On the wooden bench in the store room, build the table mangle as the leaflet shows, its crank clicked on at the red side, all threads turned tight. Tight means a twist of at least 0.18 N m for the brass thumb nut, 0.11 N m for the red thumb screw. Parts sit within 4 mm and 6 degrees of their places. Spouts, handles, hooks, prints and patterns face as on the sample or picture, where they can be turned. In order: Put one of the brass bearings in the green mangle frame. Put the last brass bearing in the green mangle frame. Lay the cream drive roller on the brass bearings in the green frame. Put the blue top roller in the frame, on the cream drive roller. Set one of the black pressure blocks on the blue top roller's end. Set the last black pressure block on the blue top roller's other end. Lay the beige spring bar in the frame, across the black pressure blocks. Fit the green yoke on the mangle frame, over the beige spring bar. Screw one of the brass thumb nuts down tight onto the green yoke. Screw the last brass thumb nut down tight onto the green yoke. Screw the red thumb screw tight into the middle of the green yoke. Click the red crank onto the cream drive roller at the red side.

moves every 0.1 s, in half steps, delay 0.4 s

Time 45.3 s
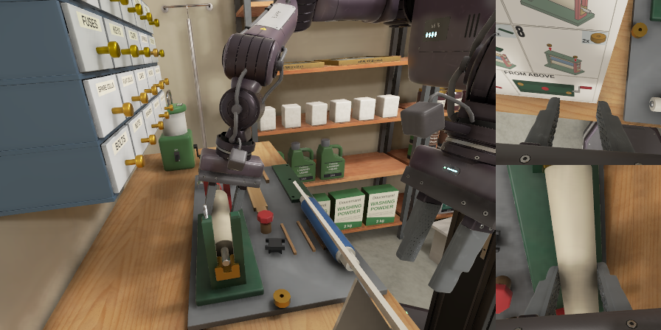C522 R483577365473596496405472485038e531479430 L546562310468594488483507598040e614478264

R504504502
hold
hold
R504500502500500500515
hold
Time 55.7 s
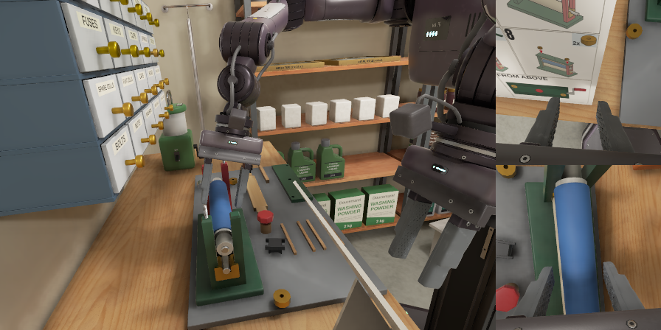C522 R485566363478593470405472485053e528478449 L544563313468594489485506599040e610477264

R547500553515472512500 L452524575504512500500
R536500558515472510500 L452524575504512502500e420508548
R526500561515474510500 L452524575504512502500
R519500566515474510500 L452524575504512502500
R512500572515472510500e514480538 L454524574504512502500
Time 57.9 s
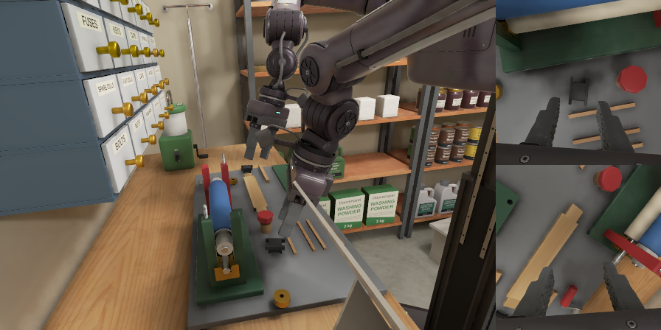C522 R503562405469594486442469425053e537462480 L513578358466594503510500599040e562483292

L488536503
L488536503502500500500
L492530501
L494522499
L498510500
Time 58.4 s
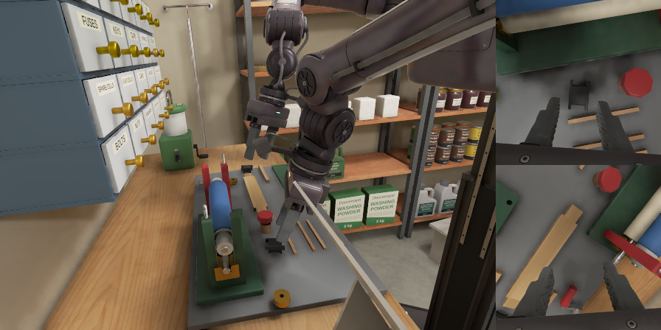C522 R503562405469594486442469425053e537462480 L512582359466594503510500599040e562485293

L502502500
hold
L502498500500500500461
hold
hold
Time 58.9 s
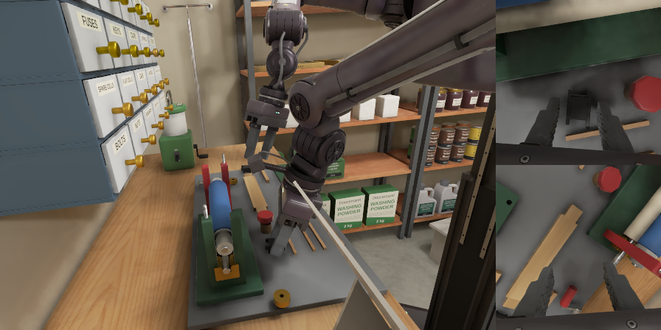C522 R503562405469594486442469425053e537462480 L509589359466594504510500599040e561489295

hold
hold
hold
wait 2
L502490500
L502474500
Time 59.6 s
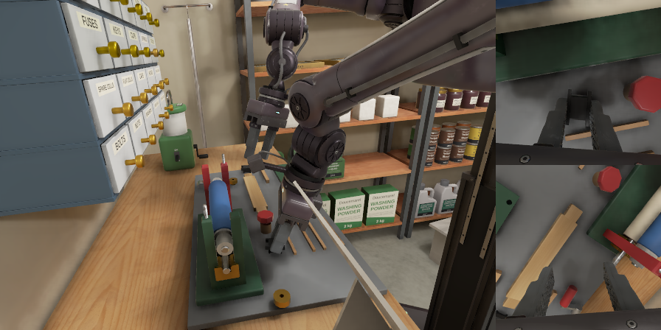C522 R503562405469594486442469425053e537462480 L509589359466594504510500599024e561489295

L500456498e498472498
L498442496500498500500
L490432485498494500500
L478424476498490500500
L469422467500488500500
L466424460500486500500
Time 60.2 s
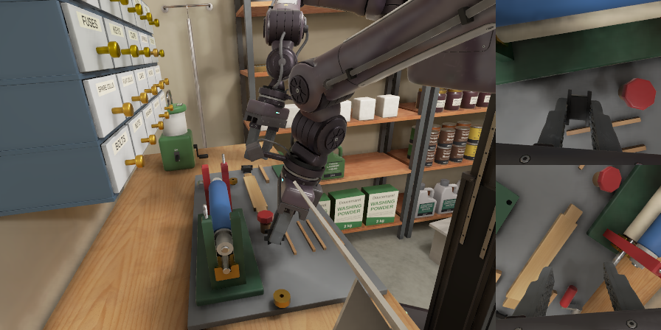C522 R503562405469594486442469425053e537462480 L509580358466594504510499600024e561484294

L462426456500484500500
L459426455500484500500
L457432453500484500500
L457440451498484500500
L462456458500488500500
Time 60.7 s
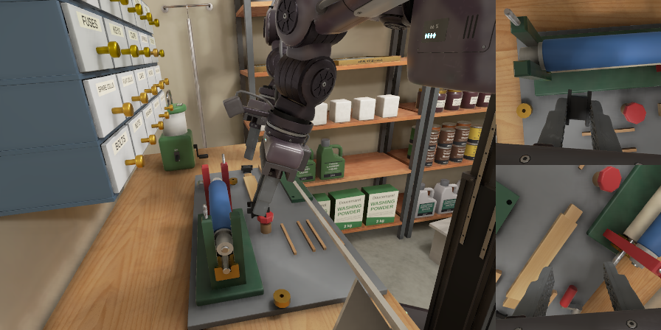C522 R503562405469594486442469425053e537462480 L500559349466594499497500600024e564474290

L475480471500492500500
L488494483
hold
L504500500500500502500
hold
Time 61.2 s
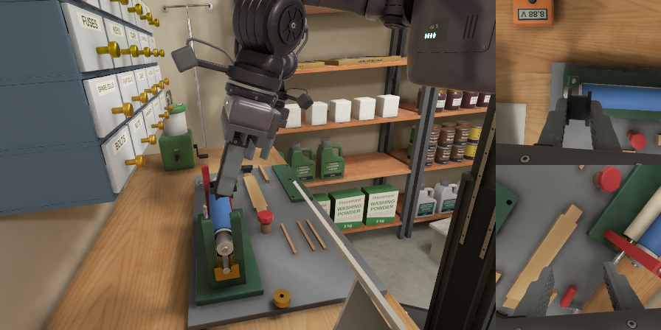C522 R503562405469594486442469425053e537462480 L489546337467594495485500599024e565469290

hold
L502498500
hold
L500498502
hold
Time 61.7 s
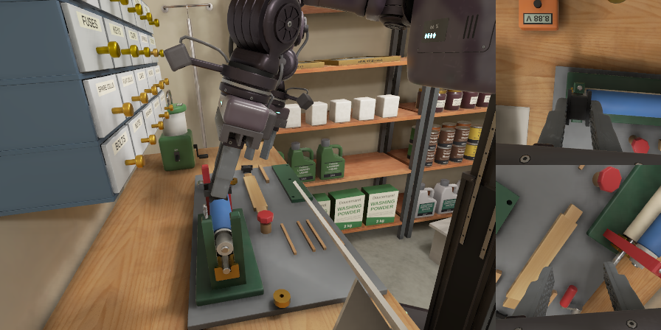C522 R503562405469594486442469425053e537462480 L488546336466594495485500599024e565469290

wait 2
L504508500e495496506
L504518500e493504505
L504524502e493510505
L504528500e493514505
L502522502
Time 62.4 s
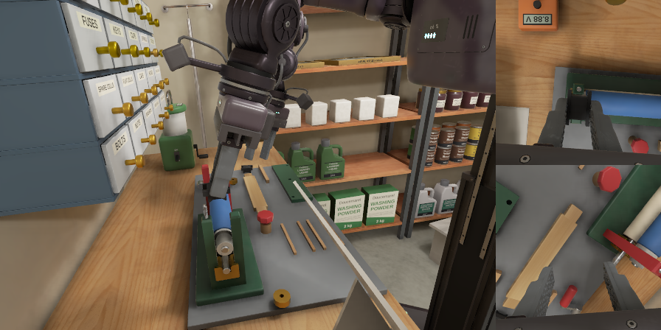C522 R503562405469594486442469425053e537462480 L488546336466594495485500599024e565469290

L502516502
L504514500
L502514500
L502514500
L502512500
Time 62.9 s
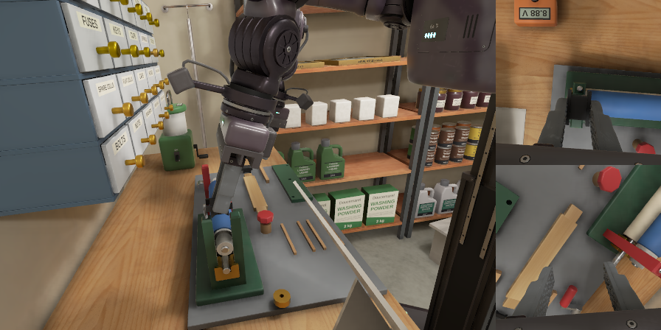C522 R503562405469594486442469425053e537462480 L488553337466594495485500599024e564471291

L502512500
L502512500
hold
hold
hold
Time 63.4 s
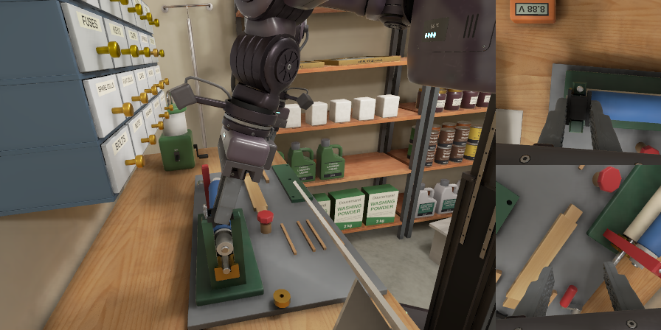C522 R503562405469594486442469425053e537462480 L488557337466594495485500599024e564473291

L502510500
L502520500
L502520500
L502514500
hold
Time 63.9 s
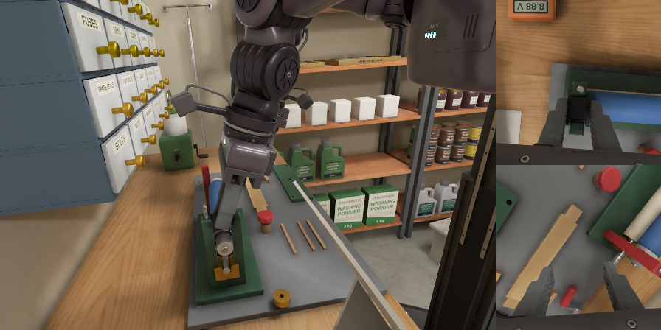C522 R503562405469594486442469425053e537462480 L488559337466594495485500599024e564473291

L502500500
hold
hold
R502504518504494502480 L502498500500500500516
R500512540508488503500e508498517 L504496500
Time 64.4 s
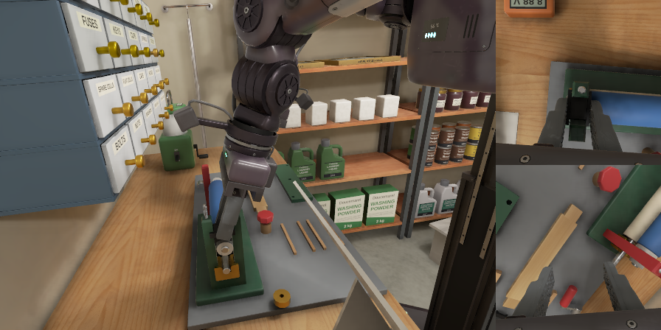C522 R503562405469594486442469425053e537462480 L488563337466594495485500599024e563476291

R497520564514480503500e515502532 L508482503
R497524584518472504500e523524553 L516468504
R498528592518470504500e531544568 L534454504
R496530594517470506500e535540564 L550444503502500500500
R496530596519470506500e540534559 L562438501504500500500
R496528592522470504500e541538553 L569438497504500500500
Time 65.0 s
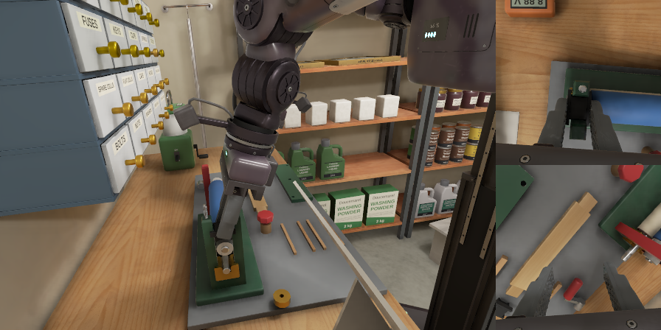C522 R502564413468594489450473418053e539462484 L489562336466594495485500599030e564475291

R496528590520470502500e541536547 L569440495504500500500e539468472
R495526586520472502500e542528541 L565444497e541452478
R497520568516478502500e533524530 L550458499502500498500e531454489
R497514546510484501500 L532472499e521472492
R499506524 L516488498
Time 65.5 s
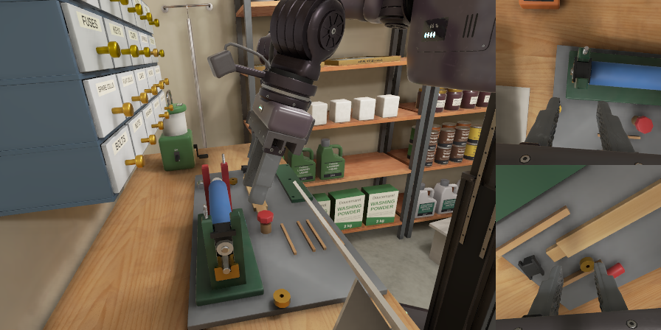C522 R500573439467594496477488403033e550473502 L502547337465594497485497599040e572469283

R500500504
L502498498
hold
hold
hold
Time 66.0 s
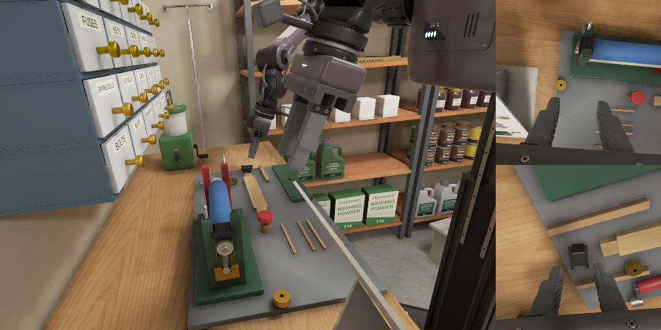C522 R499578455466594501495499400033e559478510 L514537337465594499485496599040e580460279

R504498500
hold
L504500498
hold
hold
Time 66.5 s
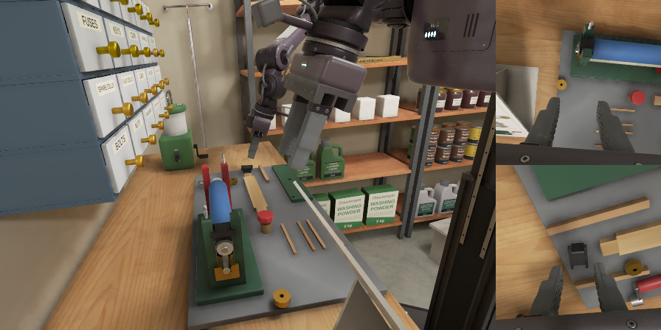C522 R499578455466594501495500400033e559478510 L514537337466594499485496599040e580460279

hold
R498512500
R492526499
R488534501
R488536501502498502500
R490530499
R494520499
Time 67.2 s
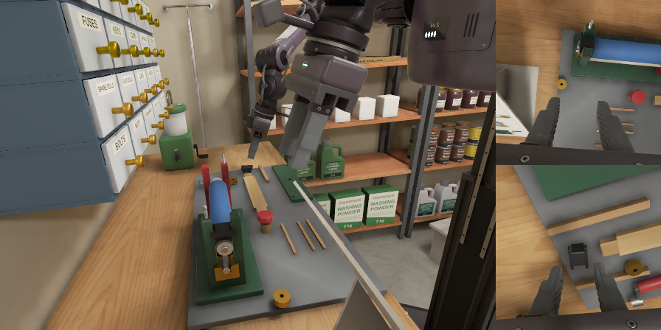C522 R499579455466594501495500400033e558478510 L514537337466594499485496599040e580460279

R498510500
hold
hold
R502496500500500500467
hold
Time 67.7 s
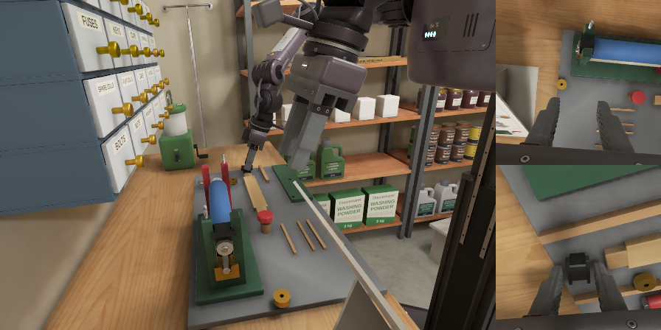C522 R495588455465594502495500400033e554481507 L514537337466594499485496599040e580460279

hold
hold
hold
hold
R502496498
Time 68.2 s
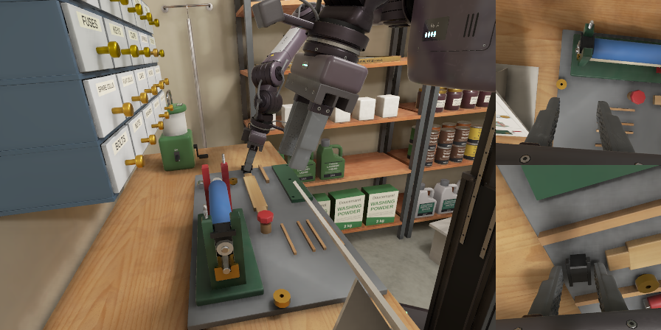C522 R495588455465594502496500400033e554481507 L514537337466594499485496599040e580460279

R502482496
R501464490
R496452465500498500500
R488448438500496500500
R484448422500494498500e449478450
R483448416500494498500e448474442
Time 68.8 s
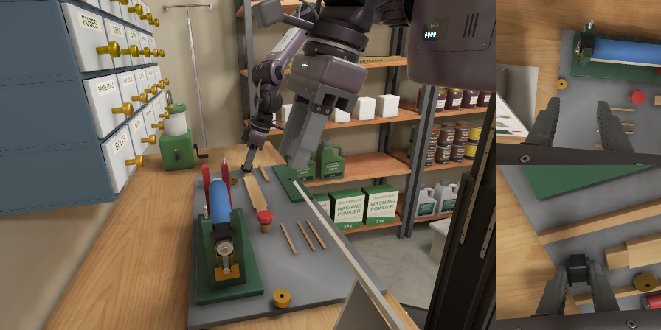C522 R495587455465594502496500400023e555481507 L514537337466594499485496599040e580460279

R483450414500492500500e452478441
R485450416500492500500e456482439
R485448418500492500500e460480437
R485450416500492502500e463480434
R483450416500494502500e467480432 L502498500
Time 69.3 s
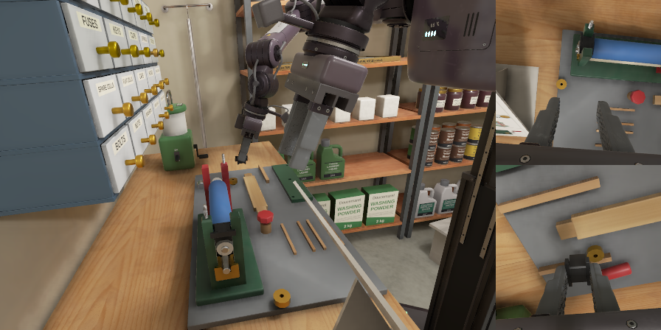C522 R492573439466594500500500400023e546475498 L514537337466594499485496599040e580460279

R483450416500492500500e471482431
R483450416500492500500e475482429
R483450418500492500500e480480427
R485450418498492500500e484480426
R488456424500494502500
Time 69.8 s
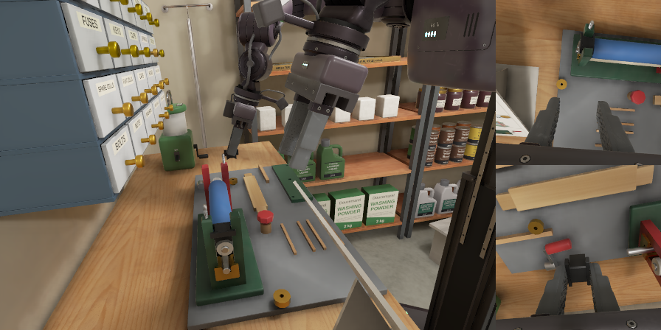C522 R486560415466594498507500400023e536469481 L514537337466594499485496599040e580460279

R490474445500496502500
R493490467
R499500488498498500500
hold
hold
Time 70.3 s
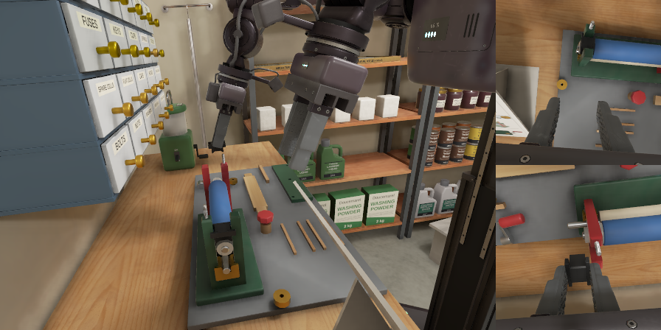C522 R481546390466594495515500401023e531463459 L514537336466594499485496599040e580460279

R502498504
hold
hold
R502500502
hold
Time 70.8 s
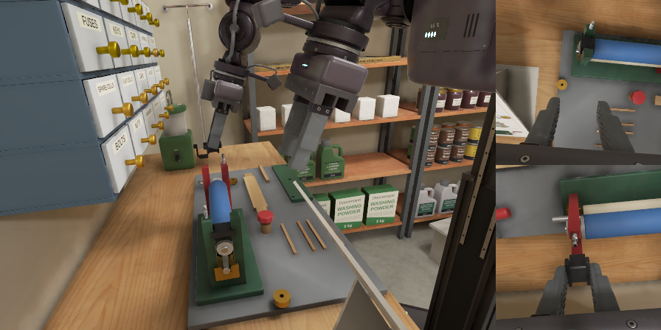C522 R480546387466594494516499401023e530464458 L514537336466594499485496599040e580460279

hold
R502498504
hold
R502498502
R502504502
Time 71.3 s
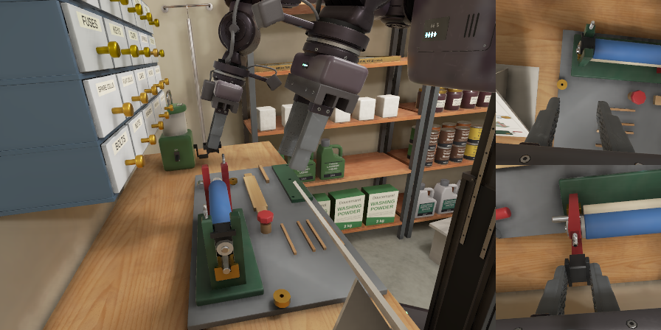C522 R480546387466594494516500401023e530464458 L514537336466594499485496599040e580460279

R502516502502500500500
R502526502
R502530502
R504526502
R504520502
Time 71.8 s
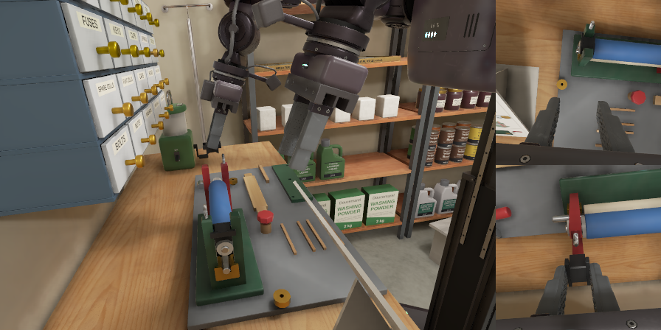C522 R480546387466594494516500401023e530464458 L514537336466594499485496599040e580460279

R504516502
R502516502
R502516502
R502516502
R502512502
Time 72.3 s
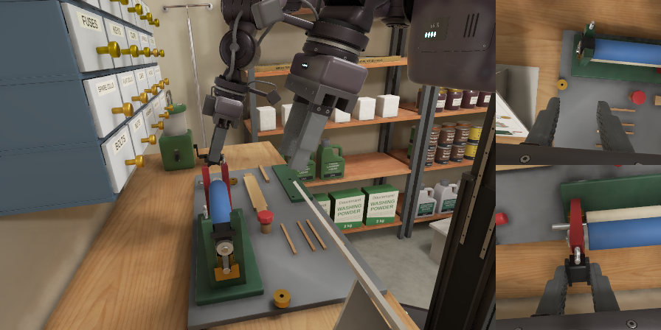C522 R480554387466594495516501401023e529468457 L514537336466594499485496599040e580460279

R502514502
hold
hold
R502504502
R502498500
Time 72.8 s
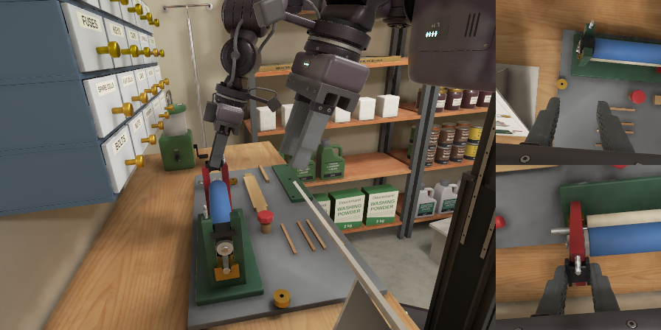C522 R480556387466594495516500401023e529469457 L514536336466594499485496599040e580460279

hold
R502500500
R502506500
R502510500
R502506502
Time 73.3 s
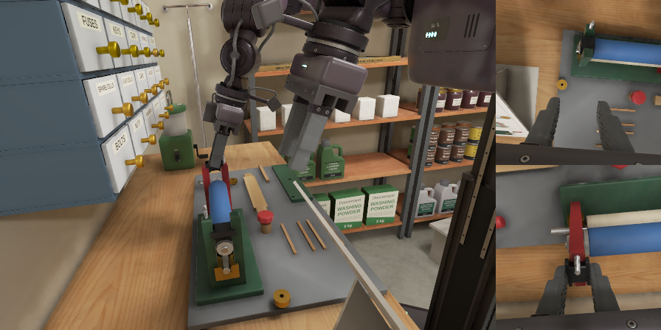C522 R480557387467594495516501401023e529469457 L514537336466594499485496599040e580460279

hold
hold
R502510502
R502522502
R502520502
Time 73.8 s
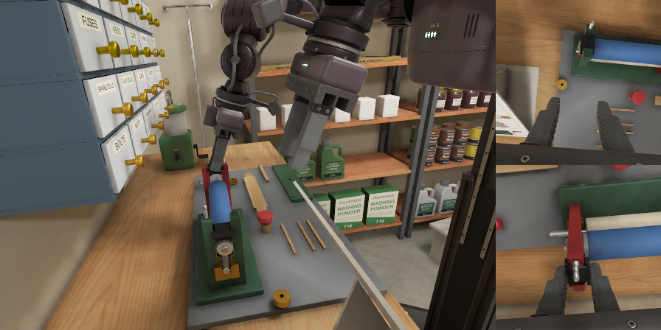C522 R480558387466594495516501401023e529470456 L514537336466594499485496599040e580460279

R502512502
R502506502
hold
hold
R502500502500500502516
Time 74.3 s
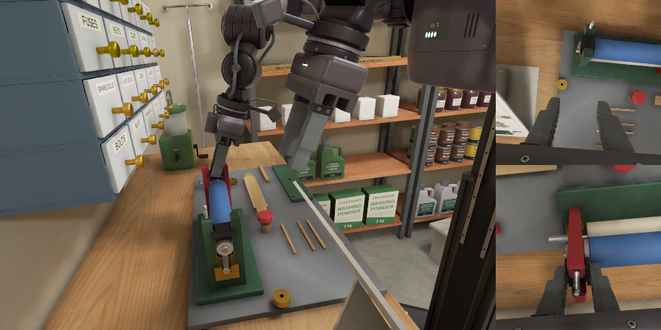C522 R480562387466594495516500401023e529472456 L514537336466594499485496599040e580460279

hold
R502498502500500500500
hold
hold
hold
R506496503
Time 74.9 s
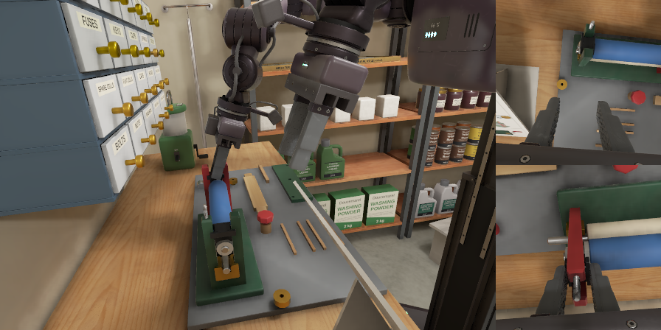C522 R480563387466594495516501401023e529473456 L514537336466594499485496599040e580460279

R512482503498502500500
R517468506496506498500
R529470513492514495500e504486521
R536482520487522493512e505492531
R538492522485528490500e504508535
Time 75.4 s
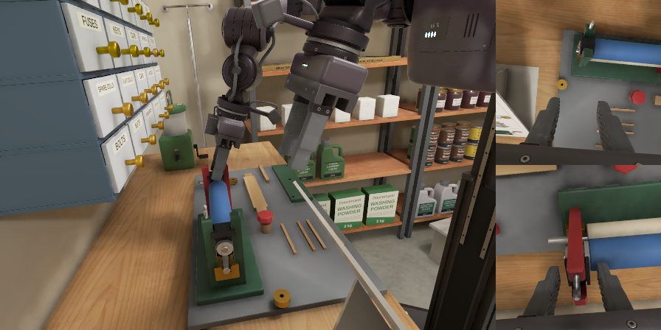C522 R481562387466594495516500401039e529472457 L514537336466594499485496599040e580460279

R536498524485530488500e506514539
R534502524485530488500
R532502522485530488500
R528506523485528488500
R524510525487528487500
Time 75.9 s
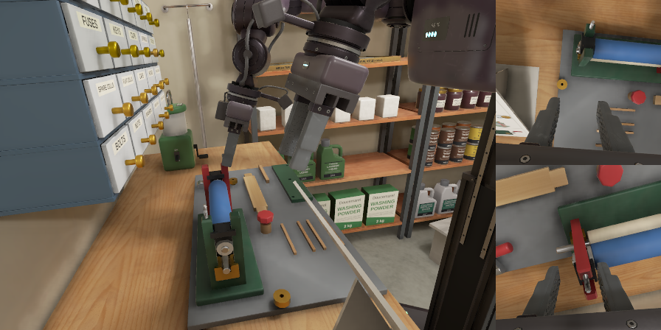C522 R488557390470595492499491400047e530470464 L514537336466594499485496599040e580460279

R520512524487530487500
R518514524487530487500
R515514526487530487500
R513516526489530487500
R509518527489530487500
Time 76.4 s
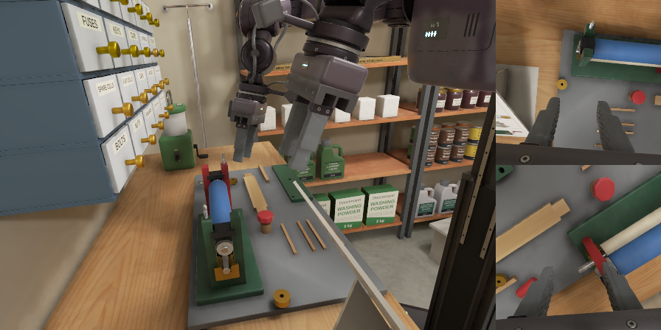C522 R495559397478596486470479407051e533474475 L514537336466594499485496599040e580460279

R509520527490530485500
R507522527490530485500
R505524527490530485500
R503524526492530485500
R503522526492528485500
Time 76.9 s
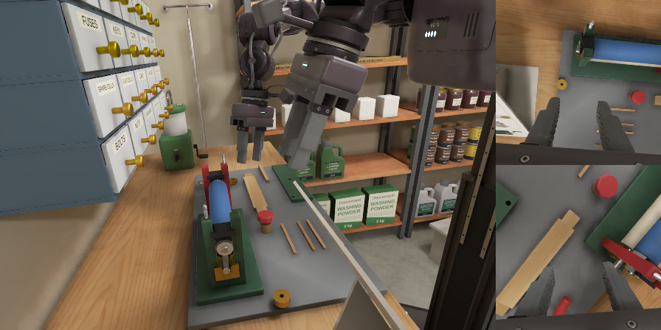C522 R499563404485597480441475423051e536480484 L514537336466594499485496599040e580460279

R503522526492528483500e509510513
R503524528492530483500
R503524526494530483500
R503524528494530483500
R503522526494528483500
